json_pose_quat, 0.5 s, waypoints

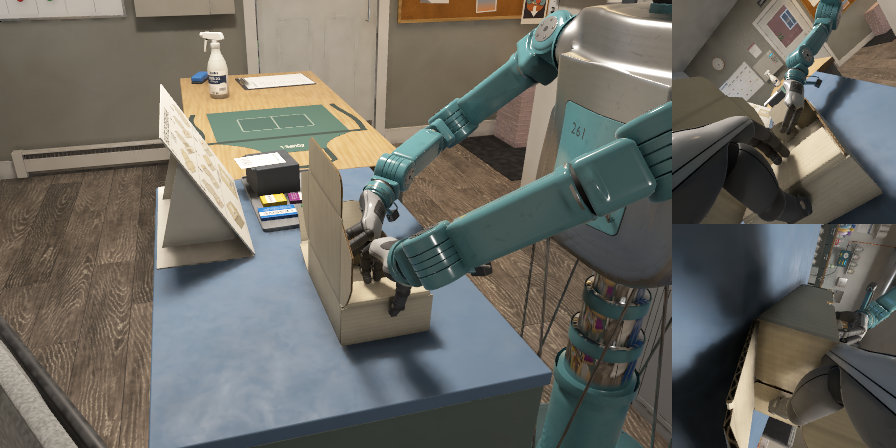R 568 -121 887, 86 2 -51, 0 100 4, 0, tips 14 38 124, 22 50 125, 4 52 125. L 540 83 926, 4 -30 -95, -15 94 -31, 56, tips 15 -11 125, 21 -82 125, 4 -82 126. Base. Camera 808 801 1430, -23 -86 -45, -97 26 0
{"right": {"position": [0.568, -0.121, 0.887], "rotation": [0.493, 0.012, 0.870, 0.017], "gripper": 0.000, "thumb": [0.014, 0.038, 0.124], "index": [0.022, 0.050, 0.125], "middle": [0.004, 0.052, 0.125]}, "left": {"position": [0.540, 0.083, 0.926], "rotation": [0.008, -0.075, 0.985, -0.155], "gripper": 0.056, "thumb": [0.015, -0.011, 0.125], "index": [0.021, -0.082, 0.125], "middle": [0.004, -0.082, 0.126]}, "base": [0.000, 0.000, 0.000]}

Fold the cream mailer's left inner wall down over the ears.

{"right": {"position": [0.568, -0.123, 0.879], "rotation": [0.494, 0.011, 0.869, 0.013], "thumb": [0.024, 0.058, 0.116], "index": [0.020, 0.037, 0.120], "middle": [0.005, 0.045, 0.121]}, "left": {"position": [0.541, 0.079, 0.916], "rotation": [-0.004, -0.077, 0.997, -0.014], "gripper": 0.054, "thumb": [0.014, -0.014, 0.124]}, "base": [0.000, -0.001, 0.000]}
